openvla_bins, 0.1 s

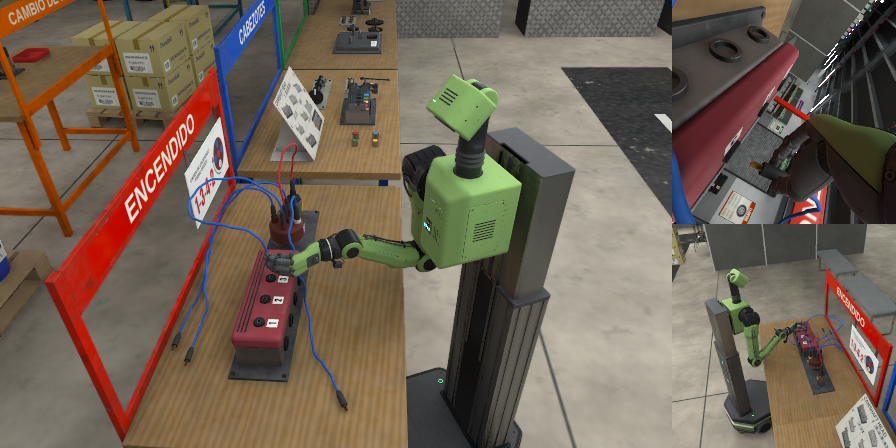R -181 104 1475, -95 -12 29, -31 56 -77, 9, tips 14 32 125, 30 54 126, 3 57 126, -13 54 122. Base. Camera 1149, -3 -81 -59

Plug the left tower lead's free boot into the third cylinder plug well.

127 130 131 129 128 128 0 128 128 128 128 128 128 128 128 128 128 128 128 128 128 128
